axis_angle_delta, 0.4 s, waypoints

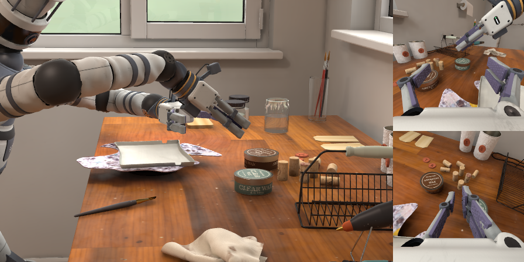R 636 -196 134, 77 15 -62, 28 -95 12, 16. L 572 -67 118, 52 -85 -2, -86 -52 0, 112. Camera 410 -1655 452, 9 97 -22, 100 -9 1

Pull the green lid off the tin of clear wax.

right position: -0.1 -5.3 -2.6; rotation: 0.01 -0.01 -1.00 13.0; gripper: 9.4
left position: 0.0 0.0 0.0
